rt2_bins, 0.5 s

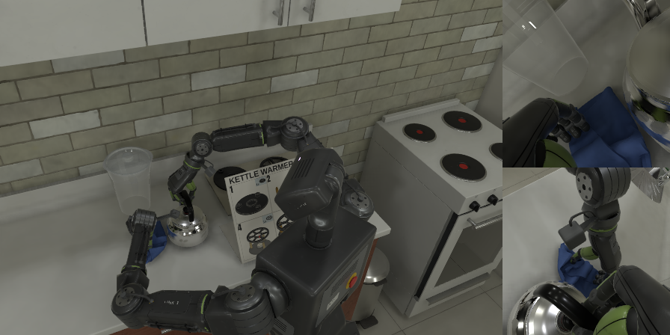R 550 -43 146, -6 -17 -98, 36 91 -18, 0, tips 16 34 123, 22 48 125, 4 45 122, -12 47 122, -27 51 110. L 616 88 17, 0 0 -100, -91 41 0, 65, tips 15 -6 124, 21 -87 125, 4 -86 125, -13 -87 122, -28 -88 109. Base. Camera -307 676 1206, 49 -60 -63, -75 -66 5

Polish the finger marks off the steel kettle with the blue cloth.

0 128 128 128 128 128 128 255 128 128 128 128 128 128 128 128 128 128 128 128 128 128 128 128 128 128 128 128 128 125 128 126 128 128 132 128 128 131 128 128 133 128 128 134 128 128 128 128
